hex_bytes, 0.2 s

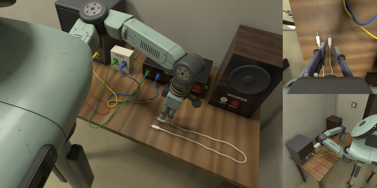R 137 609 440, -9 99 4, 43 0 90, 24. Base. Camera 1447, 5 75 66, 100 -6 0

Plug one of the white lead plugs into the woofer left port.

8027FE8C18028017F1CBD800800800
